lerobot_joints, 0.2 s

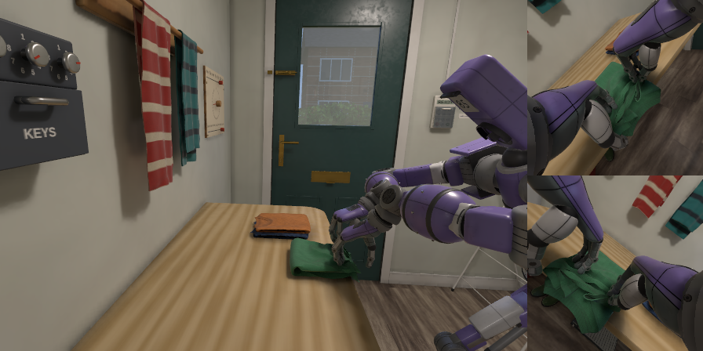R joints 99 43 -77 121 26 -72 70, 556 -63 47, 25 9 -96, 95 19 26, 0, tips 14 39 125, 22 50 125, 4 50 126, -12 47 122. L joints 121 39 -95 111 60 -62 56, 533 44 44, -6 -1 -100, -91 42 5, 58, tips 15 -10 124, 21 -83 125, 4 -83 125, -13 -84 122. Torso joints 338. Base. Camera 760 788 449, 5 -98 -21, -100 -6 2
{"right_j1.pos": 99.0, "right_j2.pos": 43.1, "right_j3.pos": -77.4, "right_j4.pos": 120.9, "right_j5.pos": 26.1, "right_j6.pos": -71.5, "right_j7.pos": 70.2, "right_grip.pos": 0, "right_thumb_x.pos": 14.4, "right_thumb_y.pos": 39.3, "right_thumb_z.pos": 124.8, "right_index_x.pos": 21.6, "right_index_y.pos": 49.7, "right_index_z.pos": 125.5, "right_middle_x.pos": 3.6, "right_middle_y.pos": 50.4, "right_middle_z.pos": 126.0, "right_ring_x.pos": -12.3, "right_ring_y.pos": 46.8, "right_ring_z.pos": 121.8, "left_j1.pos": 120.9, "left_j2.pos": 39.1, "left_j3.pos": -95.1, "left_j4.pos": 111.1, "left_j5.pos": 60.1, "left_j6.pos": -61.7, "left_j7.pos": 55.9, "left_grip.pos": 60, "left_thumb_x.pos": 15.0, "left_thumb_y.pos": -10.4, "left_thumb_z.pos": 124.2, "left_index_x.pos": 20.9, "left_index_y.pos": -83.1, "left_index_z.pos": 125.4, "left_middle_x.pos": 3.6, "left_middle_y.pos": -83.2, "left_middle_z.pos": 125.3, "left_ring_x.pos": -12.9, "left_ring_y.pos": -83.8, "left_ring_z.pos": 121.7, "t1.pos": 337.7, "forward.pos": 0.0, "left.pos": 0.0, "turn_left.pos": 0.0}

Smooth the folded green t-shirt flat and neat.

{"right_j1.pos": 98.4, "right_j2.pos": 44.1, "right_j3.pos": -77.2, "right_j4.pos": 123.0, "right_j5.pos": 24.0, "right_j6.pos": -71.9, "right_j7.pos": 71.3, "right_grip.pos": 1, "right_thumb_x.pos": 18.7, "right_thumb_y.pos": 70.6, "right_thumb_z.pos": 109.4, "right_index_x.pos": 18.8, "right_index_y.pos": 30.8, "right_index_z.pos": 116.7, "right_middle_x.pos": 4.9, "right_middle_y.pos": 39.7, "right_middle_z.pos": 120.1, "right_ring_x.pos": -12.5, "right_ring_y.pos": 47.5, "right_ring_z.pos": 121.7, "left_j1.pos": 120.7, "left_j2.pos": 39.3, "left_j3.pos": -95.1, "left_j4.pos": 112.1, "left_j5.pos": 59.6, "left_j6.pos": -62.1, "left_j7.pos": 56.6, "left_grip.pos": 60, "left_thumb_x.pos": 15.2, "left_thumb_y.pos": -10.8, "left_thumb_z.pos": 124.2, "left_index_x.pos": 20.9, "left_index_y.pos": -83.2, "left_index_z.pos": 125.4, "left_middle_x.pos": 3.7, "left_middle_y.pos": -83.4, "left_middle_z.pos": 125.3, "left_ring_x.pos": -12.9, "left_ring_y.pos": -84.0, "left_ring_z.pos": 121.7, "t1.pos": 337.7, "forward.pos": -0.1, "left.pos": 0.0, "turn_left.pos": 0.0}
